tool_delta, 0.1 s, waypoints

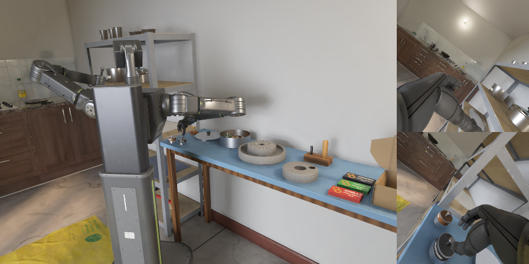R -130 475 1632, -14 95 27, -46 -30 83, 33, tips 13 16 104, 20 62 106, 5 62 105, -8 34 55, -18 33 50. L -625 133 1721, 21 15 97, 97 6 -22, 81, tips 13 10 103, 18 -89 104, 3 -89 105, -11 -90 102, -24 -88 86. Base. Camera 556, -1 28 96, 100 5 0

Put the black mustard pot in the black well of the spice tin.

R501498506500500500494t500505500i500494500m500495500r500500500l500500500 L500500499500500500500 B500500500
